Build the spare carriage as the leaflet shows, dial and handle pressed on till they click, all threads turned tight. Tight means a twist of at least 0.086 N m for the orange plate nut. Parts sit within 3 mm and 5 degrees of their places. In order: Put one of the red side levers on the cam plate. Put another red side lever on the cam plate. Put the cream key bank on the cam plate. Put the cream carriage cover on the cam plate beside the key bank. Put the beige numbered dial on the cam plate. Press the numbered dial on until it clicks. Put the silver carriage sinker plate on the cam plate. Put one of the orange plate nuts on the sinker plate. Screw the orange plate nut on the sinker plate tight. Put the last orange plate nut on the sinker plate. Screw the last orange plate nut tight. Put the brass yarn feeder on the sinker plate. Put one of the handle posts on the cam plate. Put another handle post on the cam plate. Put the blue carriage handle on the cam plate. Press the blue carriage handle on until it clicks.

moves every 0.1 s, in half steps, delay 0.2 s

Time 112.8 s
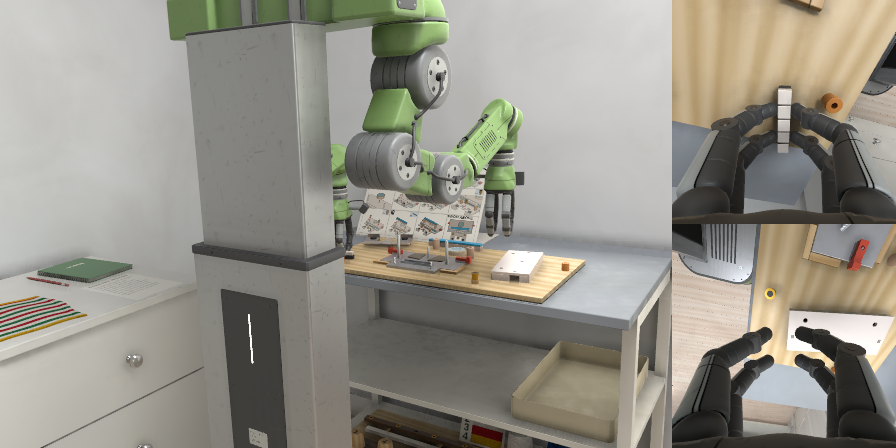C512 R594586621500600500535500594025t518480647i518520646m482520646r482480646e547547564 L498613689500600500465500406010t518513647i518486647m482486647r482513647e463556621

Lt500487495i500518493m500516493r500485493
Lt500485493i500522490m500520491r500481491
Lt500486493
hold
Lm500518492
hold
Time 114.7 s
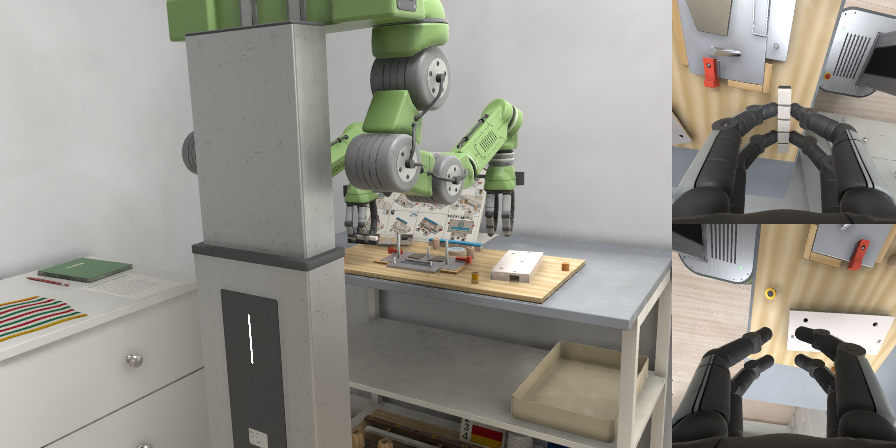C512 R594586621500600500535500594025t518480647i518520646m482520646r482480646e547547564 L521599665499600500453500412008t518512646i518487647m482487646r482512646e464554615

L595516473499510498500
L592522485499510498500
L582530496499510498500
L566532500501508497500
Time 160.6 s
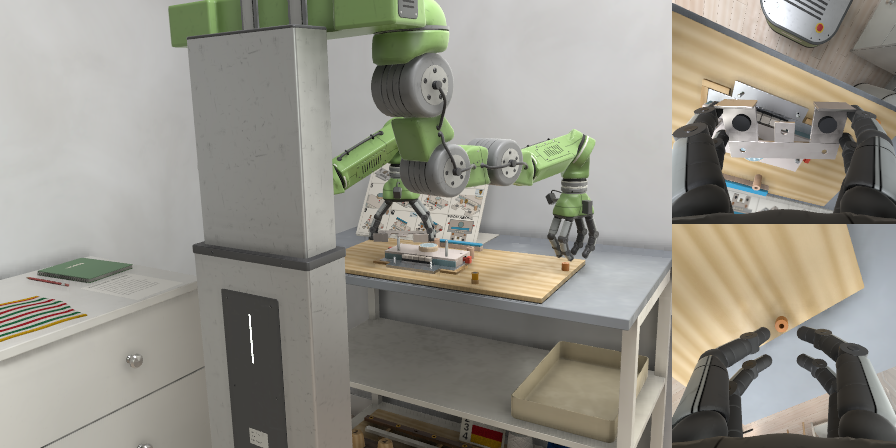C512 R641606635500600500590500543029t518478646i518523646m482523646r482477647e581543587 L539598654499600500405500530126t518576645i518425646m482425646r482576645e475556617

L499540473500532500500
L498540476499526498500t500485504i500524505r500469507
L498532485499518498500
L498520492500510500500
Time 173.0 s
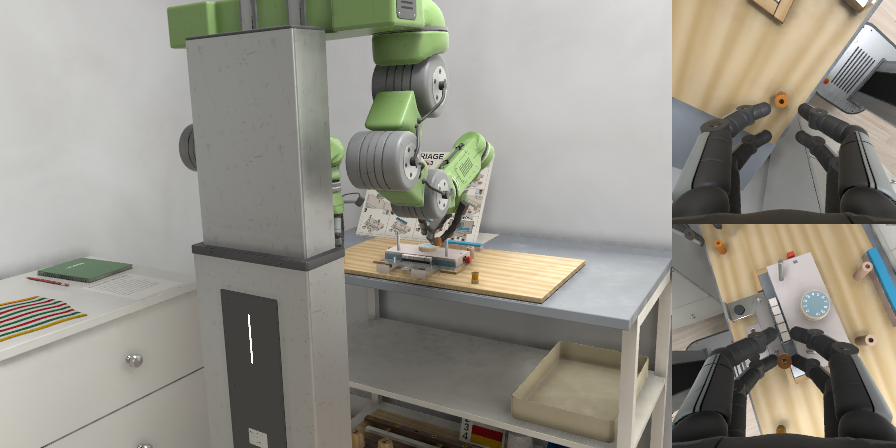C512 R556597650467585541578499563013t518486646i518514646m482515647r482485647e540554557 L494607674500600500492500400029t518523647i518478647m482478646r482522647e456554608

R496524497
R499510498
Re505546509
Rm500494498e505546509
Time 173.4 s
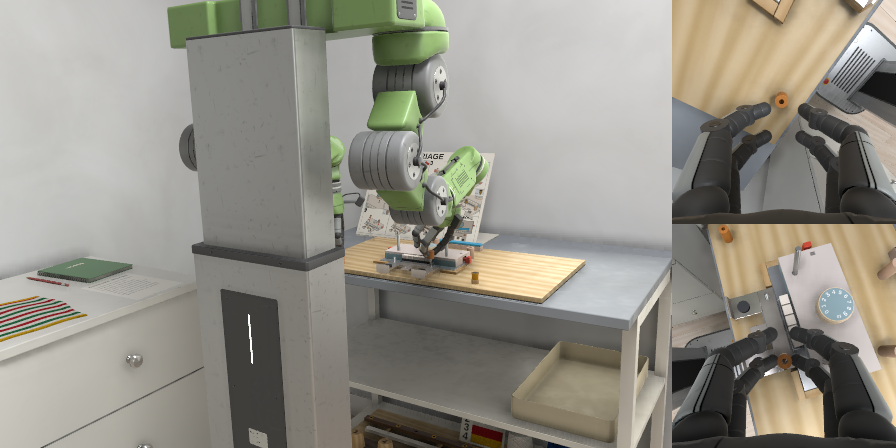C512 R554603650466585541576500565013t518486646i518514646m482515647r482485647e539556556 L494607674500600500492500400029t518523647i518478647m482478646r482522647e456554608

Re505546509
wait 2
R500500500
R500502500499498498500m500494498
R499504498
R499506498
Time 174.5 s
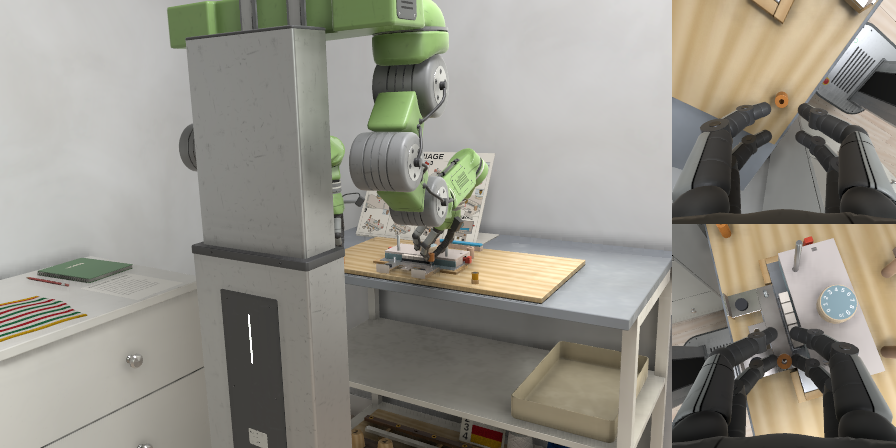C512 R554605650466585540576500565013t518486646i518514646m482515647r482485647e540557557 L494607674500600500492500400029t518523647i518478647m482478646r482522647e456554608

hold
hold
hold
hold
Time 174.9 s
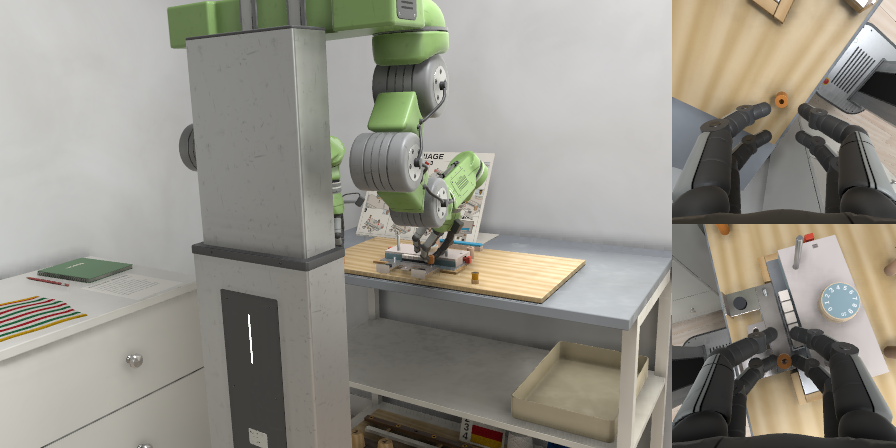C512 R554606650466585540576500565013t518486646i518514646m482515647r482485647e540557557 L494607674500600500492500400029t518523647i518478647m482478646r482522647e456554608

Rm500493497
R501500497
hold
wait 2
R499502498r500507497
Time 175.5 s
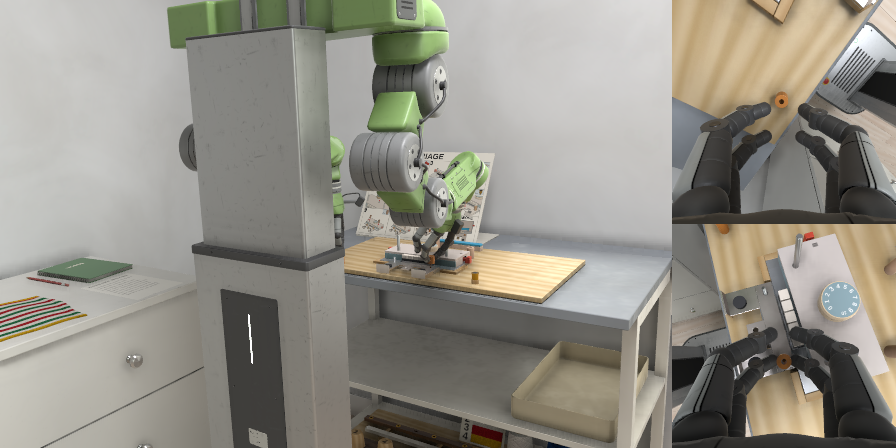C512 R554606650466585540576500565013t518486646i518514646m482514646r482485647e540557557 L494607674500600500492500400029t518523647i518478647m482478646r482522647e456554608

R499506498
R499508498
R499508498t500497500i500503500m500497498r500504498
Rt500494500i500506500m500500498r500501498
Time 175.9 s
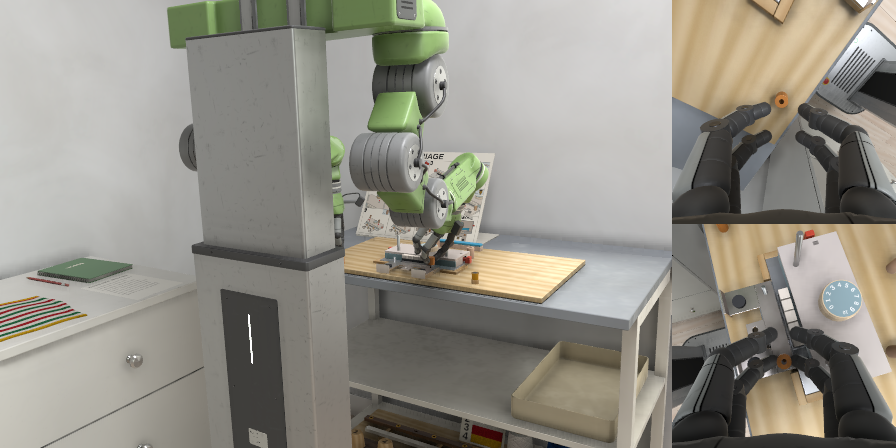C512 R554608650466585540576500565013t518486646i518514646m482514646r482485646e540557557 L494607674500600500492500400029t518523647i518478647m482478646r482522647e456554608

Ri500505500m500501498r500500498
Rm500502499r500499498
Rm500502500r500499499
Rm500503501r500498500
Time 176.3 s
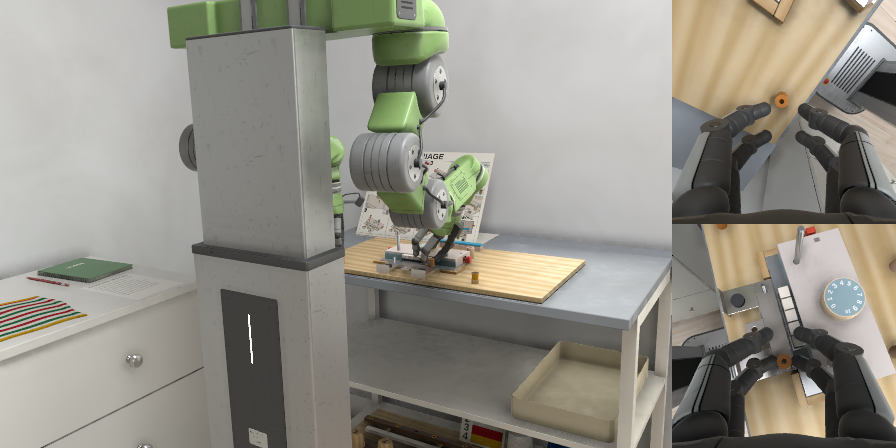C512 R554608650466585540576500565024t518480646i518520647m482517645r482483645e540558557 L494607674500600500492500400029t518523647i518478647m482478646r482522647e456554608

Rr500497501
R499500498m500503501r500497502
hold
R499498498m500501501
R499492498497502499500
R499486498496504497500i500501500m500501500r500499500
R498482497492510493500
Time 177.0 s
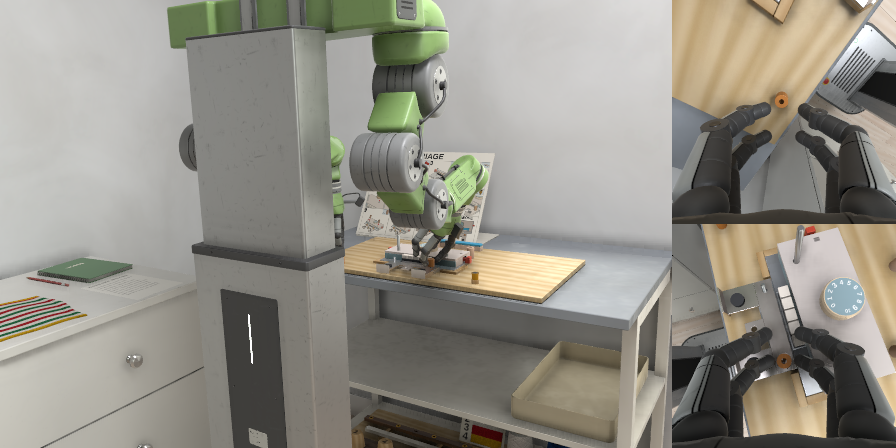C512 R554608650467586539576500565024t518480646i518520647m482520647r482480647e540557557 L494607674500600500492500400029t518523647i518478647m482478646r482522647e456554608

R499482494487514489500
R499486494481520486500
R498492492478524485500
R498494492476526486500
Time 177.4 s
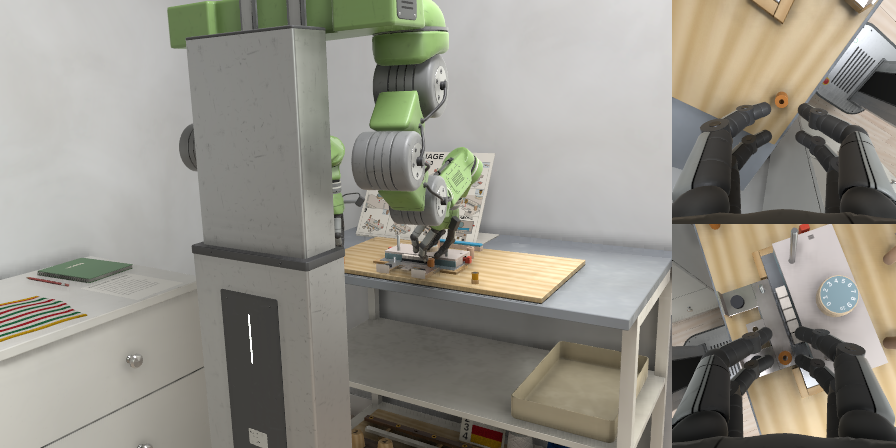C512 R555605649475590535581500558025t518480646i518520647m482521646r482479647e539555557 L494607674500600500492500400029t518523647i518478647m482478646r482522647e456554608

R499494494474526487500
R500494496474526487500
R499494494474526487500
R499494494474526490500
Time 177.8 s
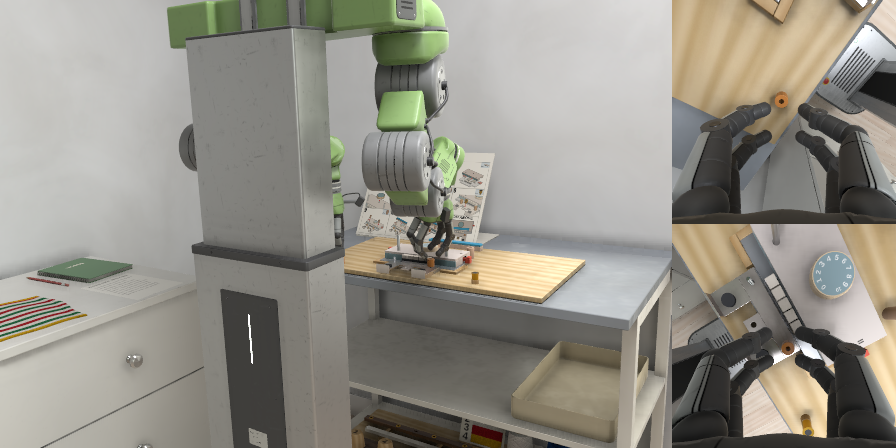C512 R555604647492598519592500539025t518480646i518521647m482521646r482479647e539551562 L494607674500600500492500400029t518523647i518478647m482478646r482522647e456554608

R499496494473526492500
R501494493474528494500
R501494493476530495500
R502494492485532497500
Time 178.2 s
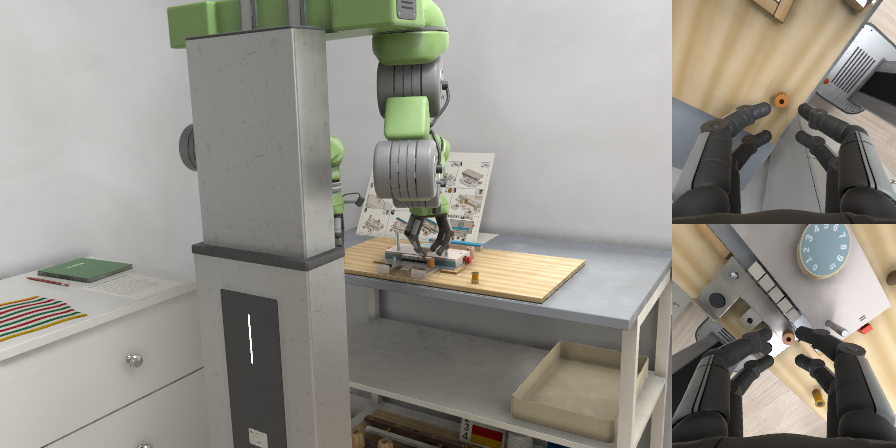C512 R555604646499600502597500523025t518480646i518521647m482521646r482479647e540548571 L494607674500600500492500400029t518523647i518478647m482478646r482522647e456554608

R503496489490532499500
R502500487496532500500 L501498497
R501506490498528501500
R501510493500518500500
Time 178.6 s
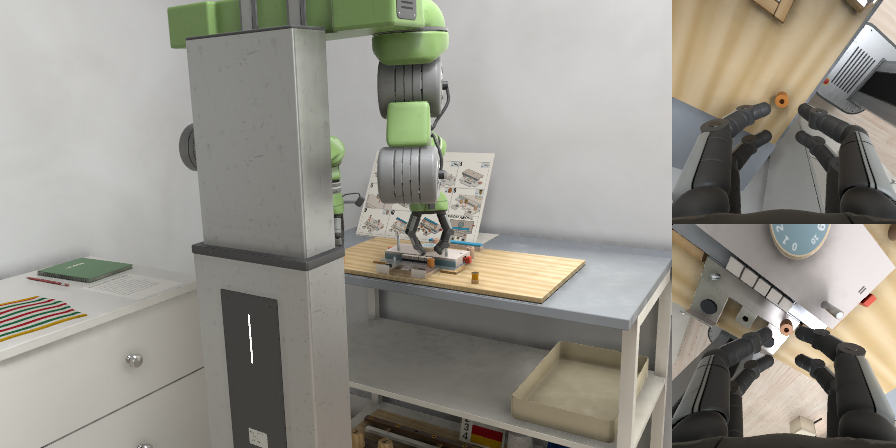C512 R556603644500600491600500497025t518480646i518521647m482521646r482479647e541546574 L494607674500600500492500400029t518523647i518478647m482478646r482522647e456554608

R500512496500510500500
hold
R499502498
hold
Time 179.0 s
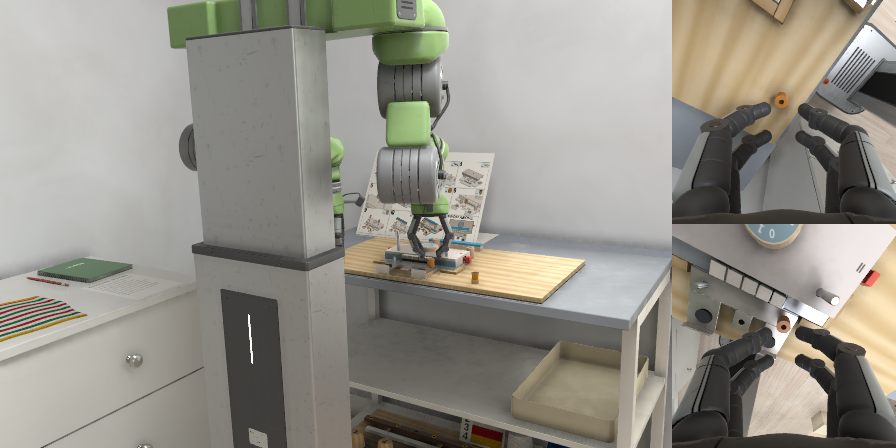C512 R556605643499600491599500487025t518480646i518521647m482521646r482479647e541547573 L494607674500600500492500400029t518523647i518478647m482478646r482522647e456554608

hold
R499510498
R499520498
R501522497
R503520501t500501500i500498500m500498500r500502500
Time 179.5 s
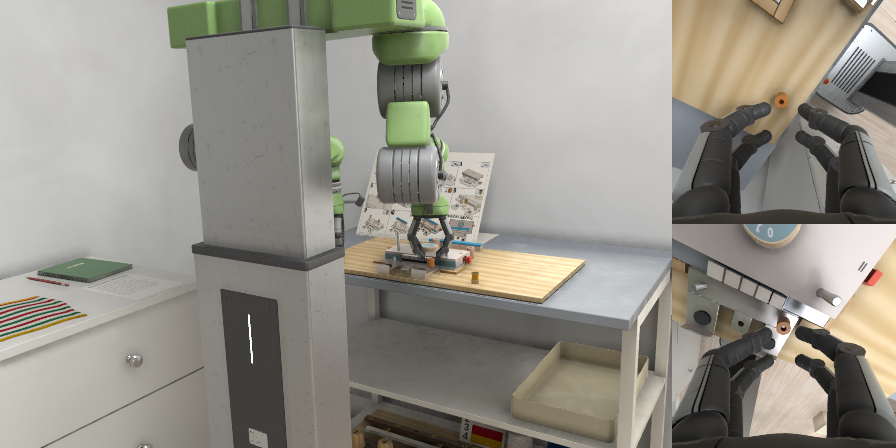C512 R556607643499600491599500487025t518480646i518521647m482521646r482479647e541548573 L494607674500600500492500400029t518523647i518478647m482478646r482522647e456554608

R507512512t500505499i500491498m500492498r500508498
R507504521t500501500i500499500m500499500r500502500
R487500518t500506498i500490497m500491497r500509497
R467498507t500498501i500503501m500503501r500497501
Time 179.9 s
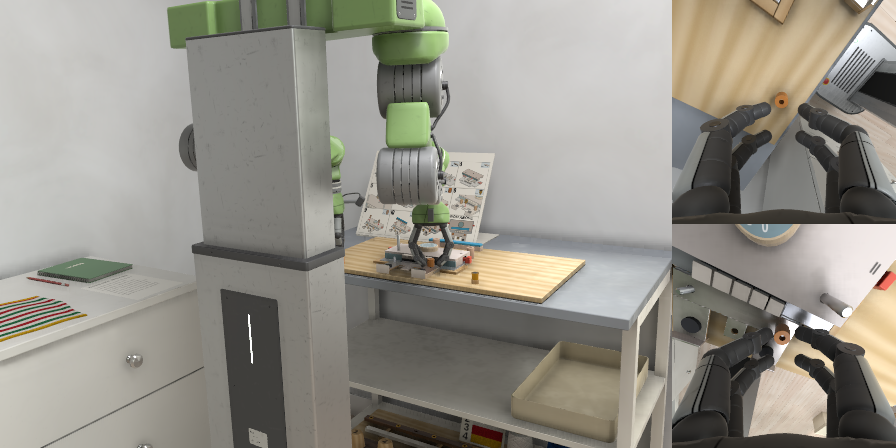C512 R557610646499600491599500487017t518483646i518516646m482516645r482484646e542549576 L494607674500600500492500400029t518523647i518478647m482478646r482522647e456554608

R474498487
R493498472i500506502
R497500461m500502501
R493502458i500497499
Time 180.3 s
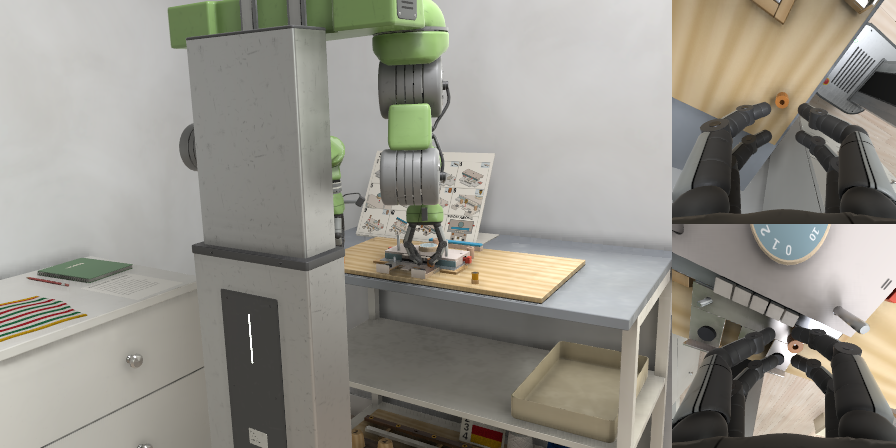C512 R553610646499600492599500487023t518482647i518521647m482518646r482482646e540549574 L494607674500600500492500400029t518523647i518478647m482478646r482522647e456554608

R520500470i500493498
R548500487i500492498
R539500508500500500500i500497499
R512500525i500499500
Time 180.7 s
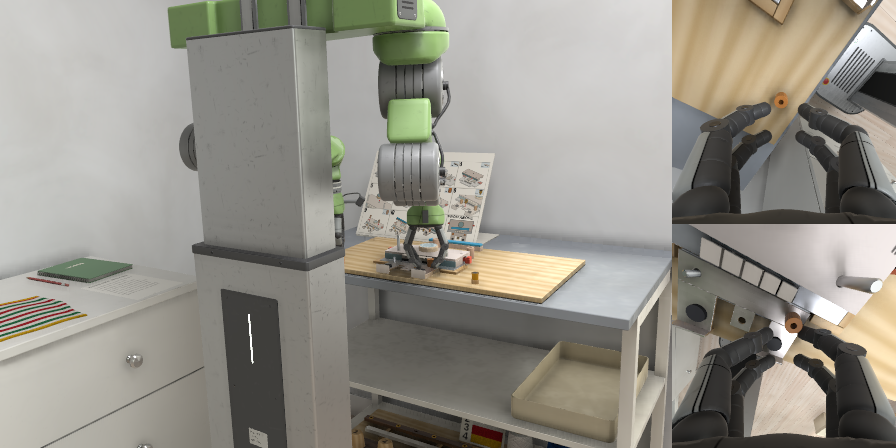C512 R556610639499600491599500487024t518481647i518521647m482519647r482481647e541549570 L494606674501600500492500400029t518523647i518478647m482478646r482522647e456554608

R507498533
R507498533t501506498
R480498522t501508497
R452500508t501508497
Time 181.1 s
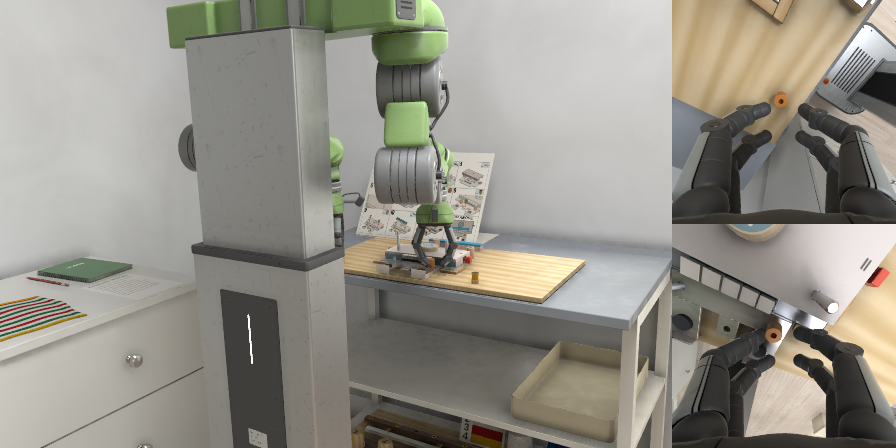C512 R559610645499600491599500488027t518476648i518519647m482519647r482481647e542549576 L494607674501600500492500400029t518523647i518478647m482478646r482522647e456554608

R462498489t500502500
R486498471t500499501
R494500464
R494500464
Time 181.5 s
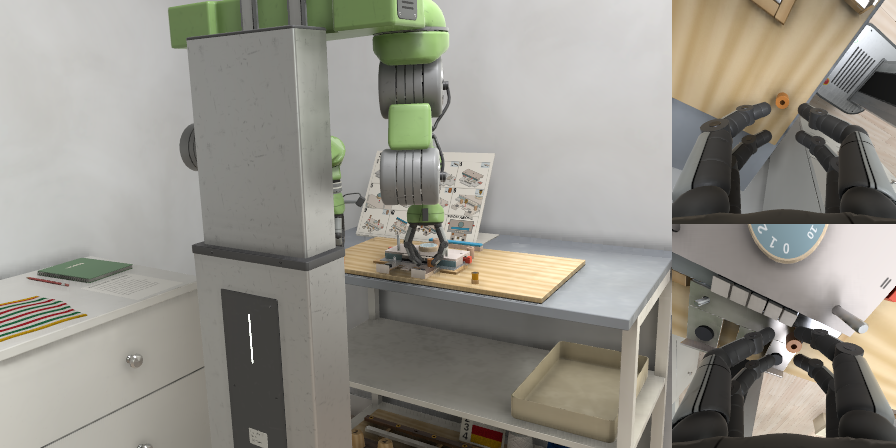C512 R553610645499600492599500487025t519483646i518524648m482519647r482481647e540548574 L494607674500600500492500400029t518523647i518478647m482478646r482522647e456554608

R518498474i500492498
R546500488i500492498
R539500508i500498499
R514500524
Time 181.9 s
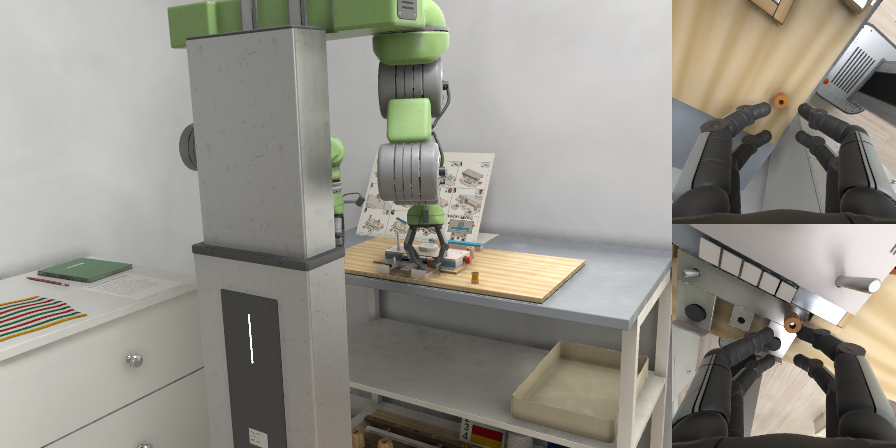C512 R555610640499600492599500487022t519482647i518519647m482519647r482481647e541549570 L494607674501600500492500400029t518523647i518478647m482478646r482522647e456554608

R507498533
R507498533t501506498
R481500524t501509498i500501501
R451500511t500509498
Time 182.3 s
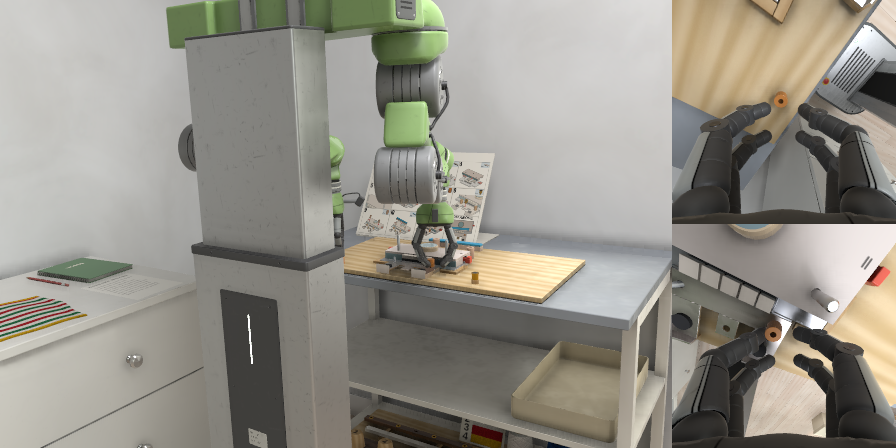C512 R559610644499600491599500488027t518475648i518518646m482519647r482481647e542548576 L494607674501600500492500400029t518523647i518478647m482478646r482522647e456554608

R460498490t500502499
R486496471t500499500
R495498462
R493500463t500498501i500494498
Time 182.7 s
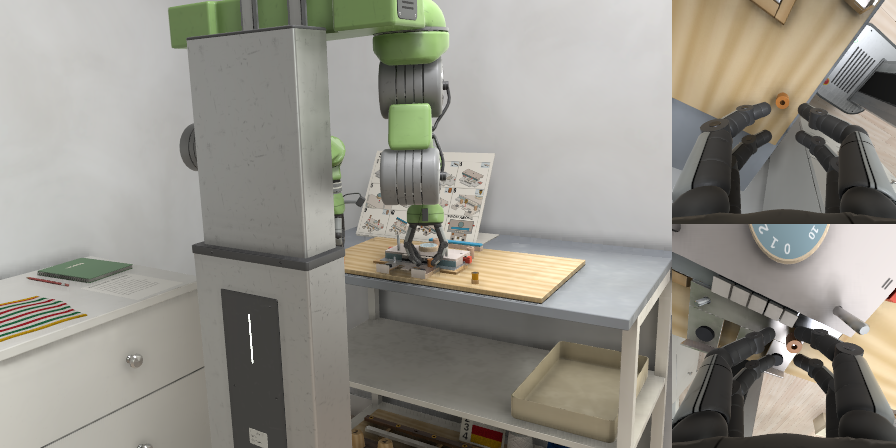C512 R553610645499600492599500487025t519483646i518524648m482519647r482481647e540548574 L494607674500600500492500400029t518523647i518478647m482478646r482522647e456554608

R519500473i500492497
R548500487i500492497
R539500508i500498499
R512500525i500501501
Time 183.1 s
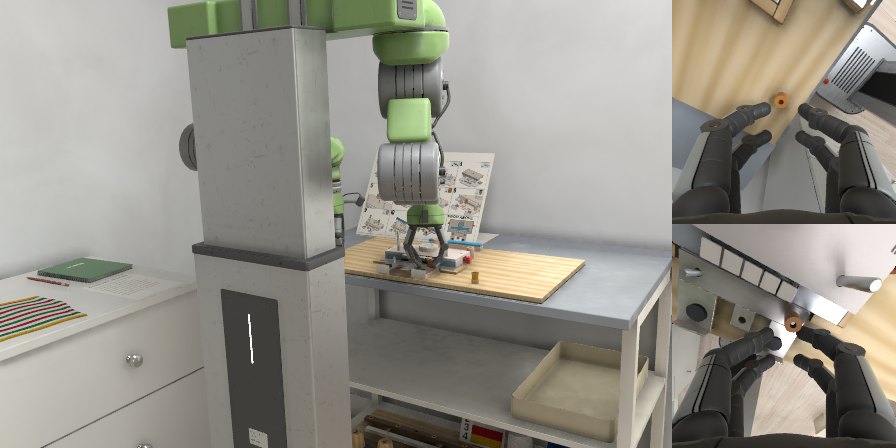C512 R557610639499600492599500487021t519481647i518518646m482519647r482481647e541549570 L494607674501600500492500400029t518523647i518478647m482478646r482522647e456554608

R505498534
R507498533t501506498
R481498524t501508497
R453498510t500508498
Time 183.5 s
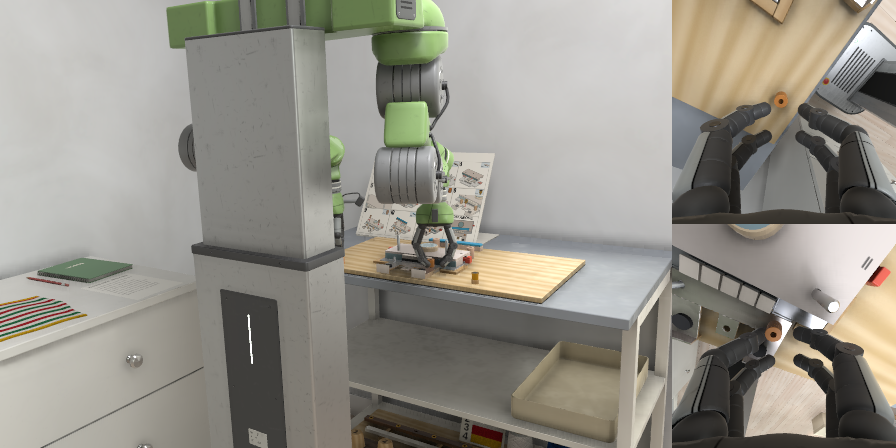C512 R559610644499600491599500488028t518475648i518519647m482519647r482481647e542548576 L494607674501600500492500400029t518523647i518478647m482478646r482522647e456554608

R461498487t500502500
R486498471t500499501
R494500464
R494500464i500494498
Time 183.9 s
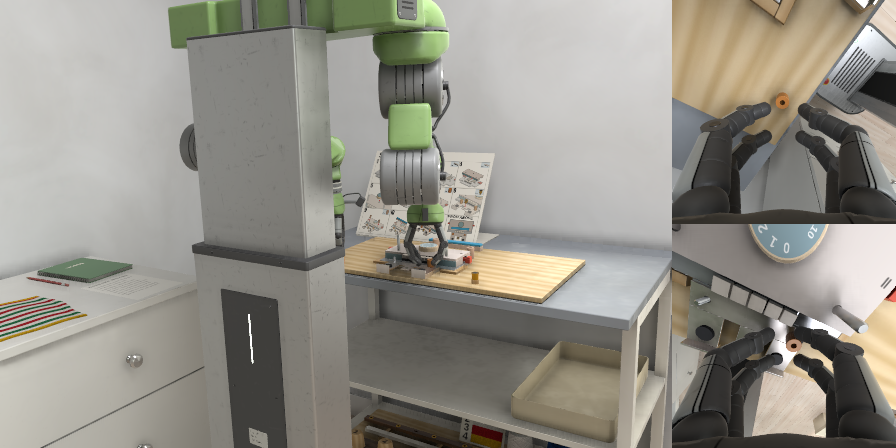C512 R553610646499600492599500487024t519483646i518523648m482519647r482481647e540548574 L494607674500600500492500400029t518523647i518478647m482478646r482522647e456554608

R519500473i500492498
R548500487i500492498
R539500508i500498500
R512500525i500501500
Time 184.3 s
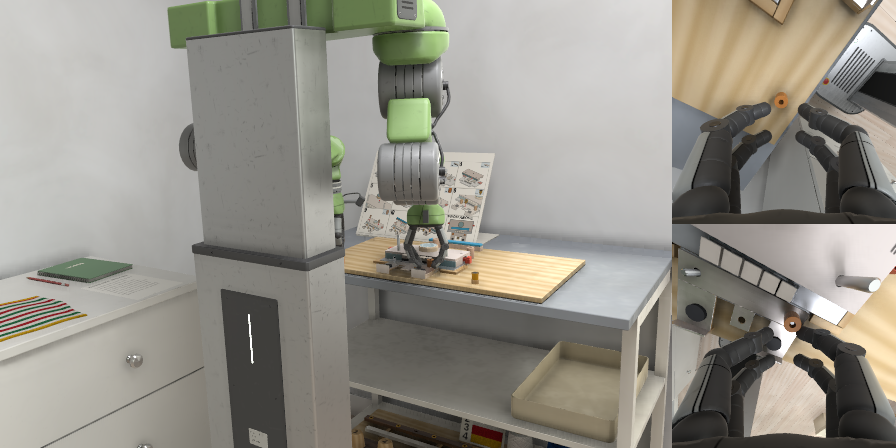C512 R557610639499600492599500487021t519481647i518518646m482519647r482481647e541549570 L494607674501600500492500400029t518523647i518478647m482478646r482522647e456554608

R505498534
R507498533t501506498
R481500524t501508497
R453500510t500508497
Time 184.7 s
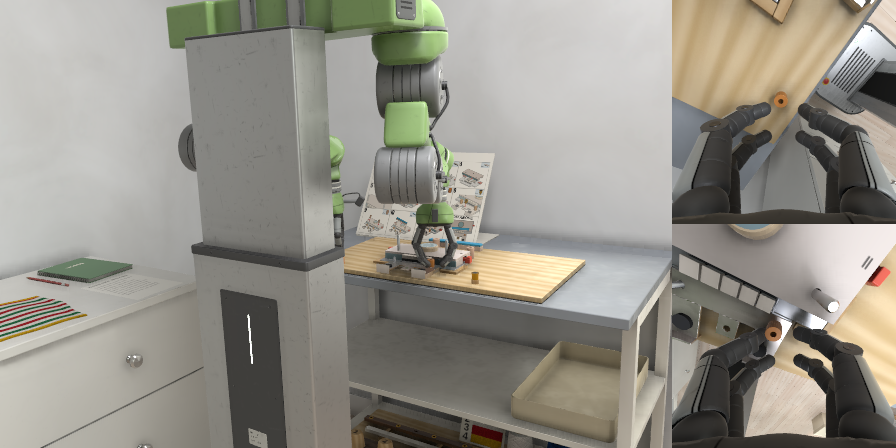C512 R559610645499600491599500488027t518476648i518519646m482519647r482481647e542548576 L494607674501600500492500400029t518523647i518478647m482478646r482522647e456554608

R461498487t500502499
R486496471t500499501
R494498464i500498500
R494500464i500494499
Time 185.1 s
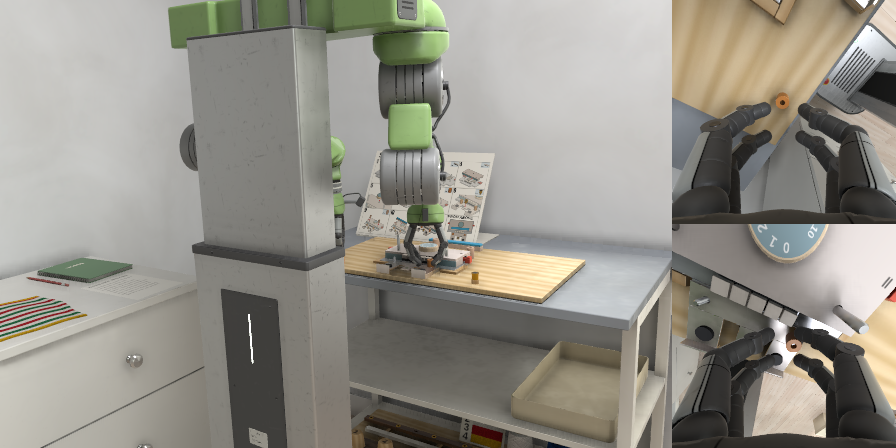C512 R553610646499600492599500487024t519483645i518523647m482519647r482481647e540548574 L494607674500600500492500400029t518523647i518478647m482478646r482522647e456554608

R519500473i500492498
R548500487i500492498
R539500508i500498500
R512500525i500501500
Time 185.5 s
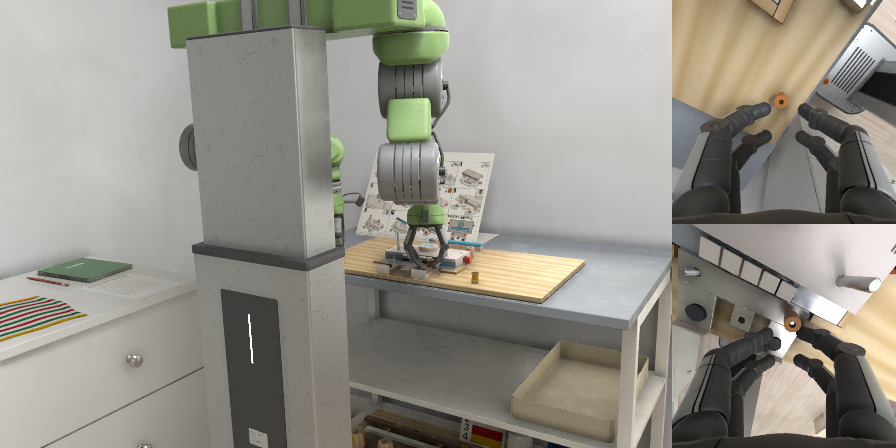C512 R557610639499600492599500487021t519481647i518518646m482519647r482481647e541549570 L494607674501600500492500400029t518523647i518478647m482478646r482522647e456554608

R505498534
R507498533t501506498
R481498524t501509498
R451498511t500509498
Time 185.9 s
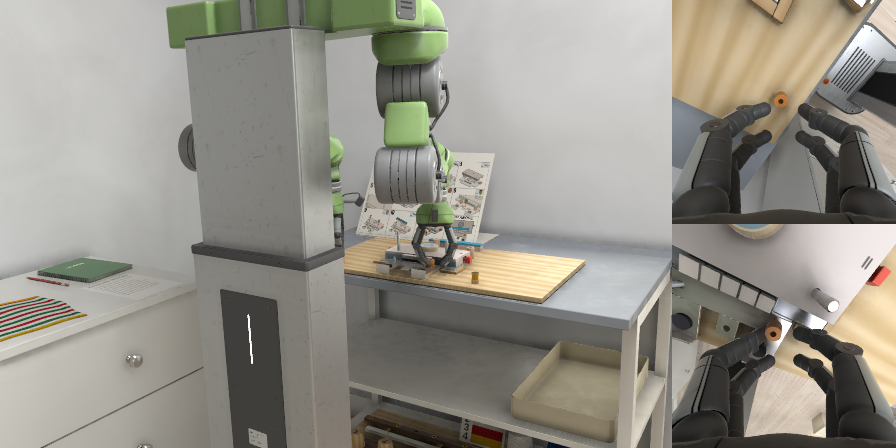C512 R559610645499600491599500488027t518476648i518519646m482519647r482481647e542548576 L494607674501600500492500400029t518523647i518478647m482478646r482522647e456554608

R462498489t500502499
R486498471t500499500
R493500463
R493500463t500498501i500494499
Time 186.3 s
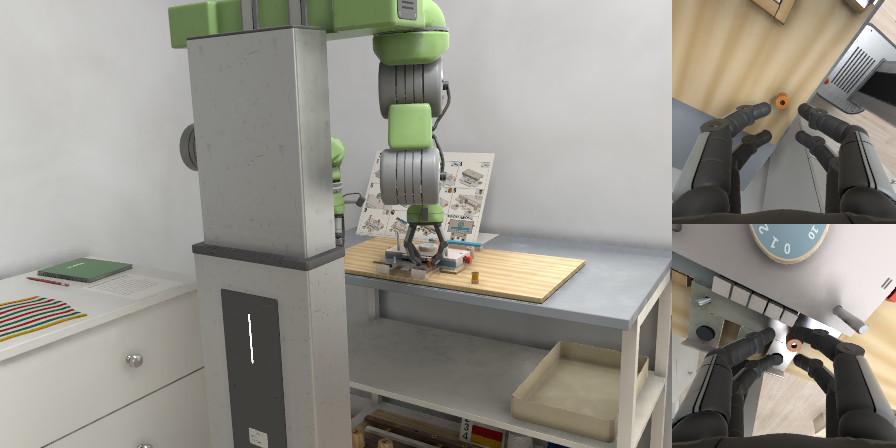C512 R553610646499600492599500487023t519483646i518522647m482519647r482481647e540548574 L494607674500600500492500400029t518523647i518478647m482478646r482522647e456554608

R519500473i500492499
R548500487i500492499
R539500508i500498500
R514500524
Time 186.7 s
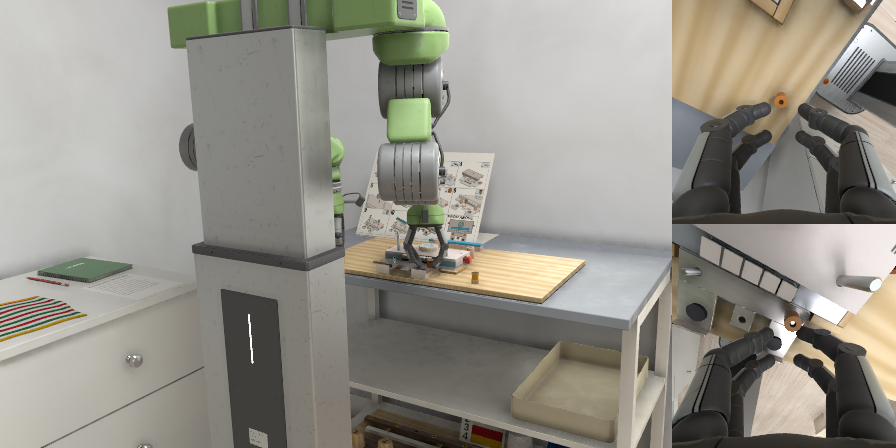C512 R555610639499600492599500487022t519481647i518519647m482519647r482481647e541549570 L494607674501600500492500400029t518523647i518478647m482478646r482522647e456554608

R505498534i500502500
R510498534t501506498
R497498520t501509498
R480498504t501509497
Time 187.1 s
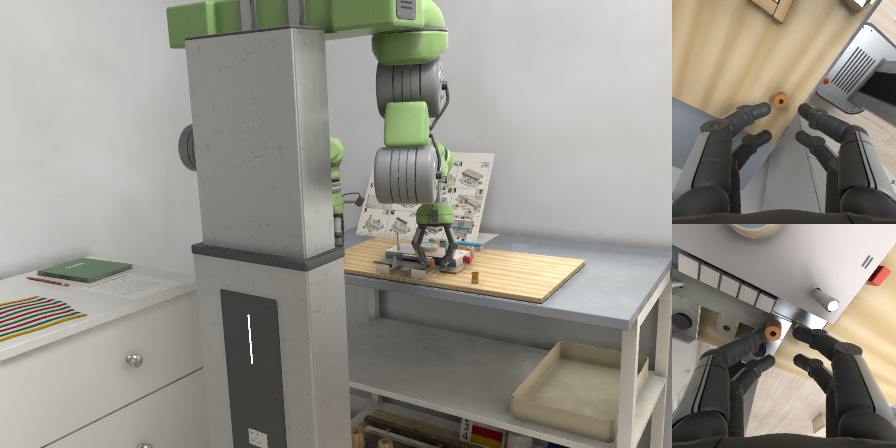C512 R559610644499600491599500488028t518475648i518518647m482519647r482481647e542548576 L494607674501600500492500400029t518523647i518478647m482478646r482522647e456554608

R477498496
Rt500499500
hold
R499500498
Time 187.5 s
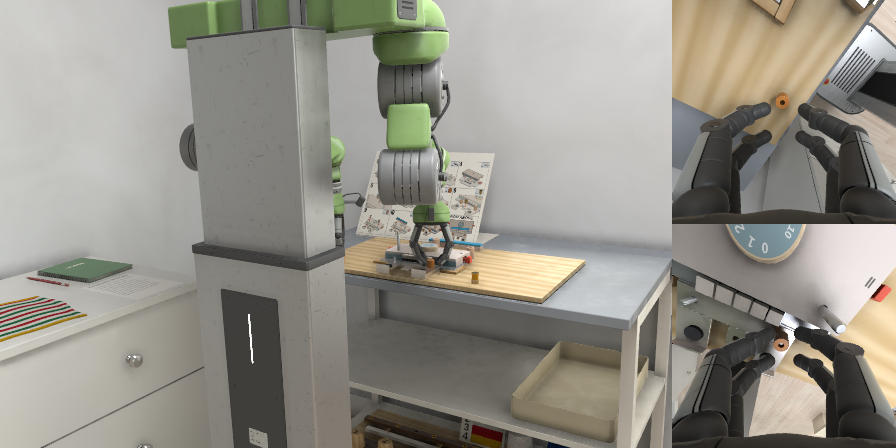C512 R556610646499600491599500487019t519484645i518519647m482519647r482481647e541548576 L494607674500600500492500400029t518523647i518478647m482478646r482522647e456554608

hold
R498500488
R497498479
R497498483
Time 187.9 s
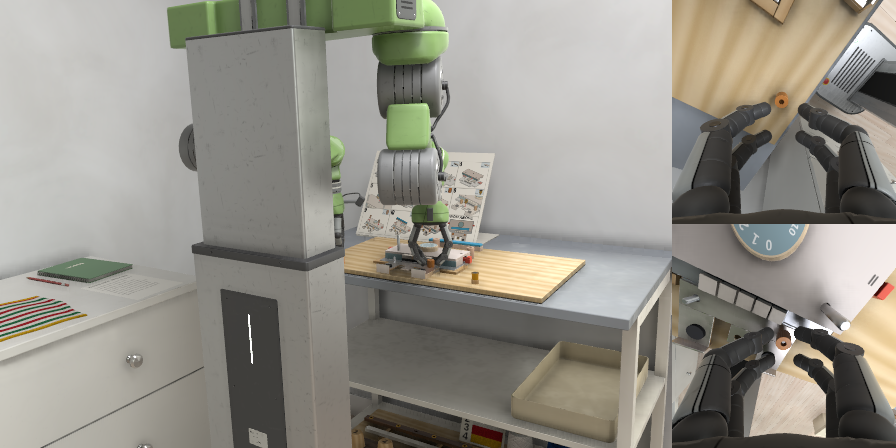C512 R556610645499600491599500487022t519482646i518519647m482519647r482481647e541548575 L494607674500600500492500400029t518523647i518478647m482478646r482522647e456554608

hold
hold
hold
Re501508497
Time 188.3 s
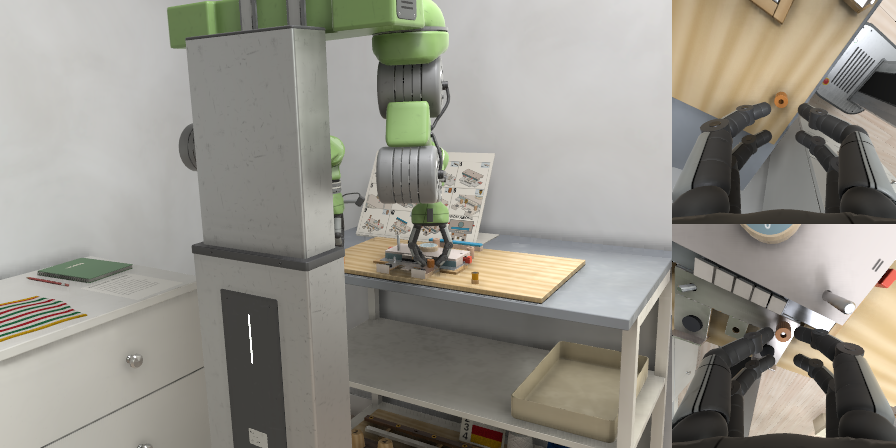C512 R556610643499600492599500487022t519482646i518519647m482519647r482481647e541548573 L494607674501600500492500400029t518523647i518478647m482478646r482522647e456554608

hold
R500498496
R501498497
R506498510
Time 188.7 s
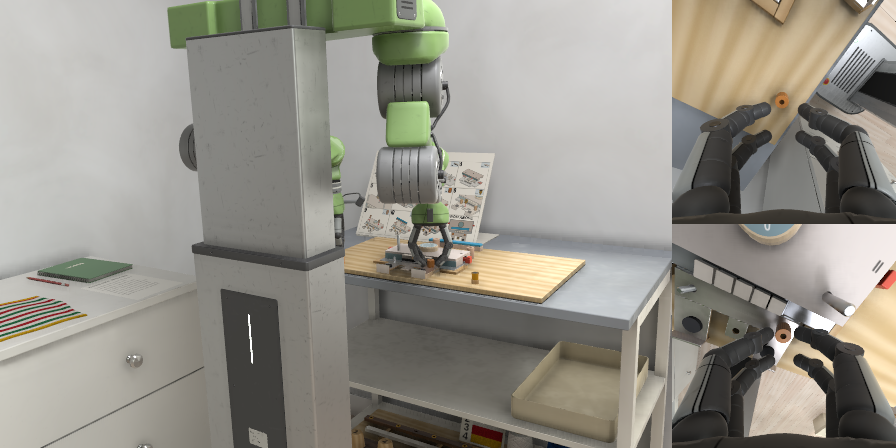C512 R556610643499600491599500487022t519482646i518519647m482519647r482481647e541549573 L494607674500600500492500400029t518523647i518478647m482478646r482522647e456554608

R508500523
R488500520
R467498507
R474498487
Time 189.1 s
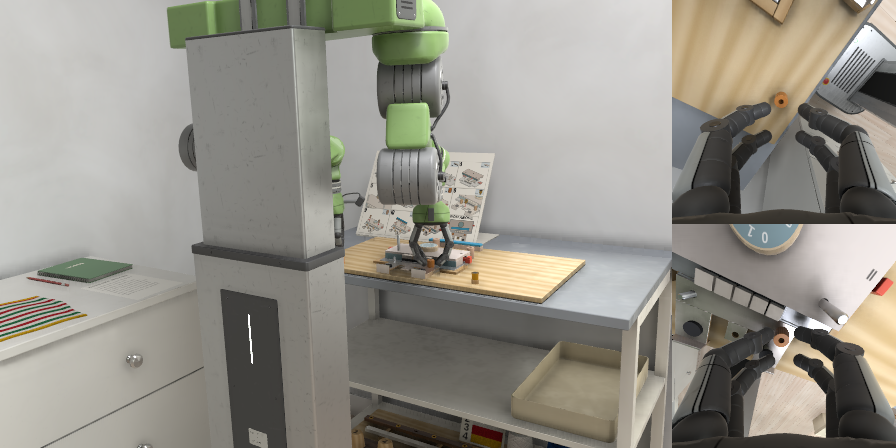C512 R556610647499600491599500487022t519482646i518519647m482519647r482481647e541548577 L494607674500600500492500400029t518523647i518478647m482478646r482522647e456554608

R493498472
R496500463
R493500463i500494499
R519500473i500491498
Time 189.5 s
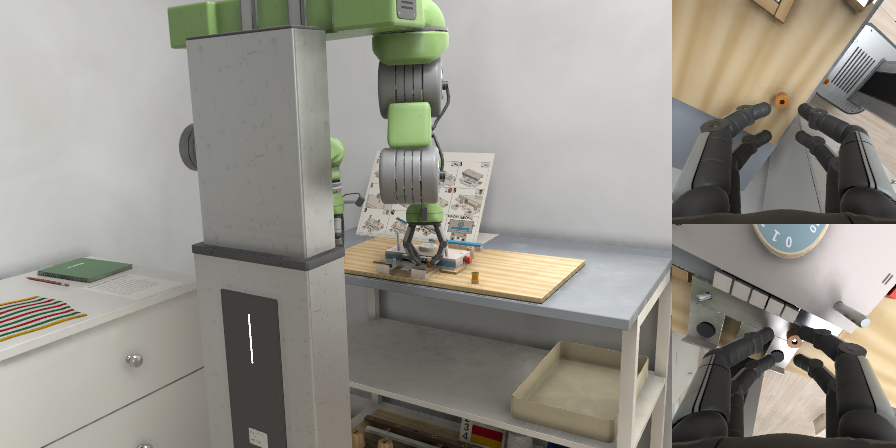C512 R553610644499600492599500487027t519482646i518525648m482519647r482481647e540548572 L494607674500600500492500400029t518523647i518478647m482478646r482522647e456554608

R548500487i500491498
R539500508i500497499
R512500525i500501500
R507498533
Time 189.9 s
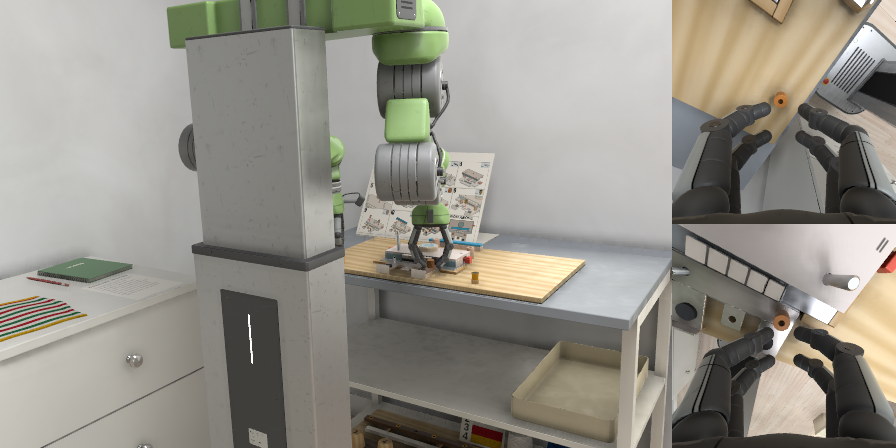C512 R558610640498600491599500488022t518478647i518517646m482519647r482481647e541549571 L494607674501600500492500400029t518523647i518478647m482478646r482522647e456554608

R507498533t501506499
R480500522t501508498
R452498508t500508498
R462498489t500502499
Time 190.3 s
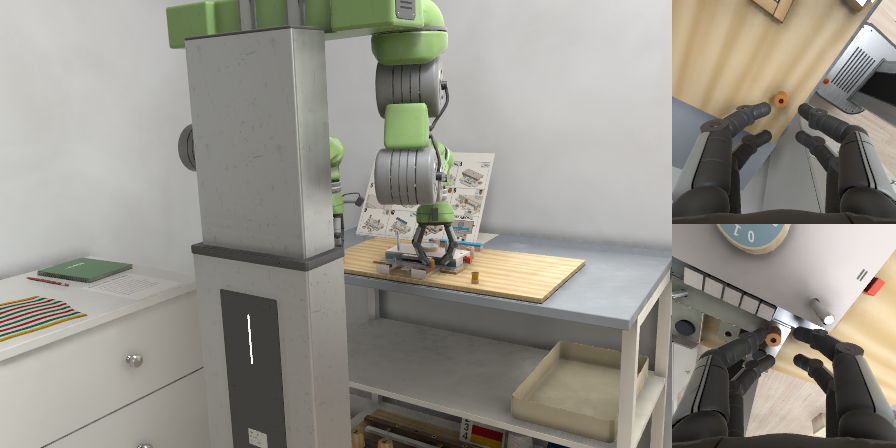C512 R559610646499600491599500488024t519479647i518518646m482519647r482481647e542548577 L494607674501600500492500400029t518523647i518478647m482478646r482522647e456554608

R487496473t500499500
R493500463t500498501i500498500
R493500463
R519500473i500492498
